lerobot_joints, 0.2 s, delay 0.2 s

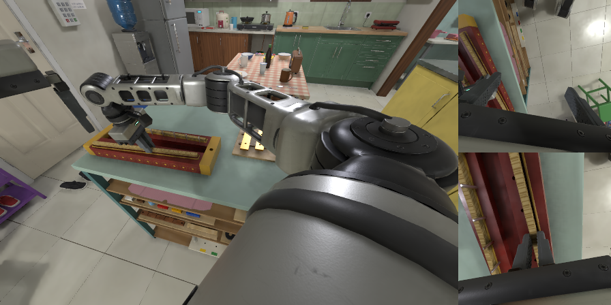R joints 84 25 -84 67 77 -99 12, 547 -192 73, -4 -18 -98, -50 86 -14, 11. L joints 117 8 -93 77 -64 97 -110, 428 -20 274, 0 0 -100, 0 100 0, 110. Torso joints 382. Base. Head -51 44. Camera 92 -63 428, 45 -55 -70, -77 -63 0
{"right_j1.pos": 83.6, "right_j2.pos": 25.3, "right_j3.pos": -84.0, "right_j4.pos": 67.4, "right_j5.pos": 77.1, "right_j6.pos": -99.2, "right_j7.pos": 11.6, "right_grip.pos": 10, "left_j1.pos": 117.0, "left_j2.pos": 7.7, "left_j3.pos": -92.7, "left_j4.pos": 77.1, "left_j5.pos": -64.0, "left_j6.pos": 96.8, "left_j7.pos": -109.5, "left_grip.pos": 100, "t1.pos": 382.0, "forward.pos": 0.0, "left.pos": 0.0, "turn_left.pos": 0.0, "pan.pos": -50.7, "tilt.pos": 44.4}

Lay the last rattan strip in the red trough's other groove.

{"right_j1.pos": 84.3, "right_j2.pos": 25.3, "right_j3.pos": -83.7, "right_j4.pos": 67.4, "right_j5.pos": 77.2, "right_j6.pos": -99.9, "right_j7.pos": 11.3, "right_grip.pos": 0, "left_j1.pos": 117.1, "left_j2.pos": 7.7, "left_j3.pos": -92.7, "left_j4.pos": 77.1, "left_j5.pos": -64.0, "left_j6.pos": 96.8, "left_j7.pos": -109.5, "left_grip.pos": 100, "t1.pos": 382.2, "forward.pos": 0.0, "left.pos": 0.0, "turn_left.pos": 0.0, "pan.pos": -50.7, "tilt.pos": 44.4}
